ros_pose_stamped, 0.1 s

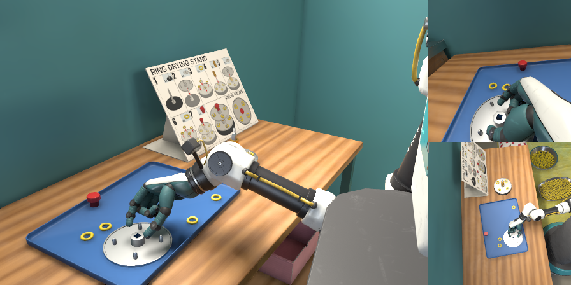R 521 -147 49, 23 70 -68, 95 -31 0, 25, tips 15 19 124, 15 74 125, 6 43 74, -10 40 66, -22 39 59. Base. Camera 137 380 502, 36 -85 -39, -92 -39 0
pose: {position: {x: 0.5214, y: -0.1473, z: 0.0487}, orientation: {x: -0.742, y: -0.537, z: -0.325, w: 0.235}}
gripper: {position: 0.0250}
thumb: {thumb_x: 0.0152, thumb_y: 0.0189, thumb_z: 0.1244}
index: {index_x: 0.0151, index_y: 0.0745, index_z: 0.1255}
middle: {middle_x: 0.0061, middle_y: 0.0433, middle_z: 0.0740}
ring: {ring_x: -0.0100, ring_y: 0.0399, ring_z: 0.0658}
little: {little_x: -0.0215, little_y: 0.0393, little_z: 0.0594}
base: {forward: 0.0000, left: 0.0000, turn_left: 0.000}

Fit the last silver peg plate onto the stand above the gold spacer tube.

pose: {position: {x: 0.5261, y: -0.1495, z: 0.0330}, orientation: {x: -0.743, y: -0.536, z: -0.324, w: 0.236}}
thumb: {thumb_x: 0.0149, thumb_y: 0.0187, thumb_z: 0.1244}
index: {index_x: 0.0150, index_y: 0.0743, index_z: 0.1255}
middle: {middle_x: 0.0058, middle_y: 0.0436, middle_z: 0.0734}
ring: {ring_x: -0.0101, ring_y: 0.0399, ring_z: 0.0651}
little: {little_x: -0.0213, little_y: 0.0393, little_z: 0.0595}
base: {forward: 0.0001, left: -0.0001, turn_left: 0.000}
